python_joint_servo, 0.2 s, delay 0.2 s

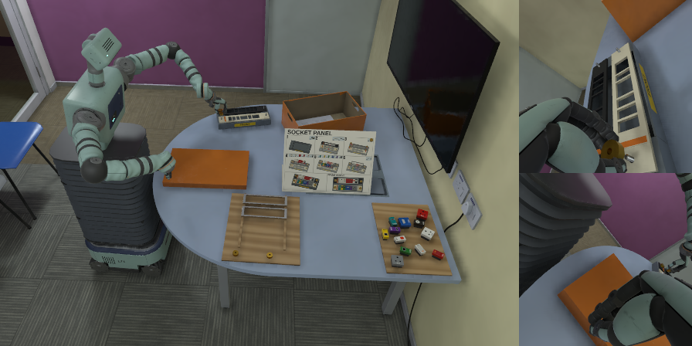R joints 74 85 -81 119 138 -56 -54, 379 -220 132, 0 0 -100, -17 99 0, 0, tips 13 35 104, 20 41 105, 5 41 105. L joints 74 75 -85 107 69 -87 133, 529 354 88, 0 0 -100, -73 -68 0, 16, tips 12 -24 104, 20 -52 105, 4 -53 105. Torso joints 218. Base. Camera 874 -1530 1419, -5 73 -68, 100 8 2
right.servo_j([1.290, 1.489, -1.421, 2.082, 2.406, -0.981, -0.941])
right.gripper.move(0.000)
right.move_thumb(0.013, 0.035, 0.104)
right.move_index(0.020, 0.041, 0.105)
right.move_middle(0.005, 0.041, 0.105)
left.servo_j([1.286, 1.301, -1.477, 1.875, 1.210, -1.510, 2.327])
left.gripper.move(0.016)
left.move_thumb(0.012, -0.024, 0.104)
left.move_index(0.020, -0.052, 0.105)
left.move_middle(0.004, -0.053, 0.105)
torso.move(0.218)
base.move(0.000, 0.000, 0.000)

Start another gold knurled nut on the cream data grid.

right.move_thumb(0.013, 0.038, 0.103)
right.move_index(0.019, 0.039, 0.104)
right.move_middle(0.006, 0.040, 0.104)
left.servo_j([1.282, 1.296, -1.479, 1.870, 1.211, -1.513, 2.331])
left.gripper.move(0.002)
left.move_thumb(0.013, -0.043, 0.098)
left.move_index(0.018, -0.043, 0.102)
left.move_middle(0.005, -0.044, 0.101)
